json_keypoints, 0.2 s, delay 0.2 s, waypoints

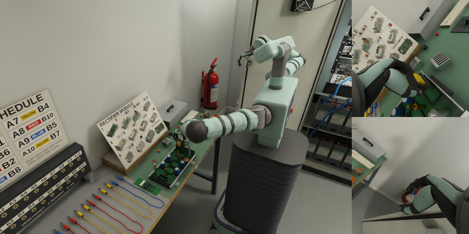R 295 -407 372, 0 0 -100, 98 -18 0, 39, tips 13 14 105, 20 64 106, 5 65 105. L 427 259 112, 0 -1 -100, -99 15 0, 38, tips 12 -13 105, 20 -63 105, 5 -63 106. Base. Camera -119 1124 995, 45 -69 -57, -85 -53 -4
{"right": {"points": [295.0, -406.5, 491.5, 266.4, -401.3, 371.5, 323.9, -411.8, 371.6], "thumb": [12.9, 13.5, 104.9], "index": [20.0, 64.5, 105.8], "middle": [5.4, 64.8, 105.5]}, "left": {"points": [426.9, 260.8, 232.0, 398.3, 263.5, 112.0, 455.7, 254.6, 112.1], "thumb": [12.5, -12.8, 104.7], "index": [20.1, -63.4, 105.4], "middle": [5.1, -63.4, 105.6]}, "base": [0.0, 0.0, 0.000]}

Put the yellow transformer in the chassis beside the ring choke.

{"right": {"points": [296.1, -407.6, 491.0, 267.4, -402.4, 371.0, 325.0, -412.9, 371.0], "thumb": [12.8, 13.3, 104.8], "middle": [5.4, 64.2, 105.4]}, "left": {"points": [419.9, 272.2, 184.0, 397.7, 271.2, 64.1, 441.6, 270.8, 64.0], "thumb": [14.7, -41.5, 96.7], "index": [18.9, -49.0, 102.3], "middle": [4.7, -48.9, 101.2]}, "base": [-0.1, -0.8, 0.000]}
